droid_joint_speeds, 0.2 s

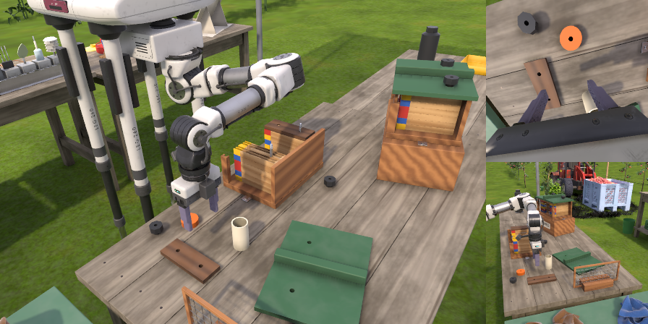R joints -14 104 90 110 77 85 86, 588 -308 89, 0 0 -100, 2 100 0, 76. Torso joints 571. Base. Camera 1127 -766 672, -55 64 -53, 77 63 -5

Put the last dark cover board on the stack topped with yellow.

[0.56, -0.15, 0.24, -0.50, 0.16, -0.09, -0.04, 0.31, 0.000, 0.000, 0.000, 0.00]
